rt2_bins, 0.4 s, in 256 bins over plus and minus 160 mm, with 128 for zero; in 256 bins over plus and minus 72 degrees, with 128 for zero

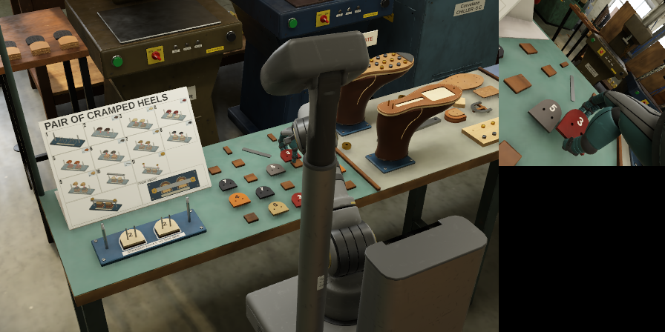R 629 -173 56, 0 0 -100, 100 2 0, 48, tips 13 9 105, 18 70 105, 3 70 105. Base. Camera -726 586 1133, 74 -34 -59, -43 -90 -2

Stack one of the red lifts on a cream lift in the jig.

0 114 195 166 128 128 128 146 127 116 131 128 136 130 128 132 129 128 128 128
